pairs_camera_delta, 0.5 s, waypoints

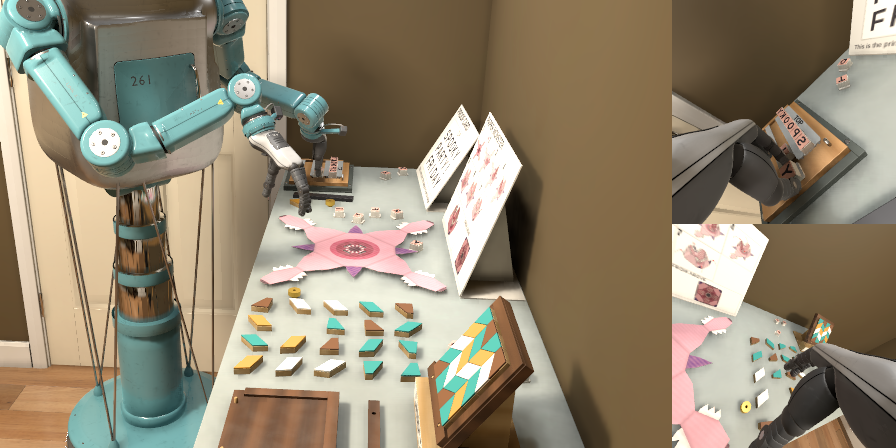R -100 -48 1521, -3 92 38, 70 29 -65, 96, tips 15 -12 123, 21 106 124, 4 106 125. L -49 -152 2147, -3 92 38, -4 38 -92, 9, tips 15 -30 124, 16 -64 125, 7 -44 63. Base. Camera 733, 3 -92 -38

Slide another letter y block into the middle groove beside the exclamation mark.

R: position x=+0 y=+0 z=+0 | L: position x=+2 y=+10 z=+6 rotation rx=-0.1 ry=-1.1 rz=-0.7 grip=-9 thumb thumb_x=+1 thumb_y=-13 thumb_z=-4 index index_x=+2 index_y=+13 index_z=-4 middle middle_x=+0 middle_y=+0 middle_z=+0 | base forward=+0 left=+0 turn_left=+0.0
